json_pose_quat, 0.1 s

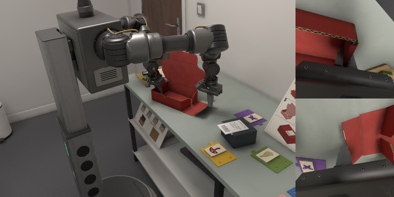R 560 -201 60, 1 -1 -100, -30 96 -1, 0. L 449 135 26, 28 9 -96, -30 95 0, 9. Base. Camera -273 -1158 809, 39 78 -48, 87 -48 -8
{"right": {"position": [0.560, -0.201, 0.060], "rotation": [0.002, -0.150, 0.989, -0.006], "gripper": 0.000}, "left": {"position": [0.449, 0.135, 0.026], "rotation": [0.147, -0.149, 0.978, 0.024], "gripper": 0.009}, "base": [0.000, 0.000, 0.000]}

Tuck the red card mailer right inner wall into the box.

{"right": {"position": [0.565, -0.213, 0.044], "rotation": [0.000, -0.151, 0.989, 0.001]}, "left": {"position": [0.451, 0.135, 0.020], "rotation": [0.144, -0.149, 0.978, 0.021], "gripper": 0.006}}
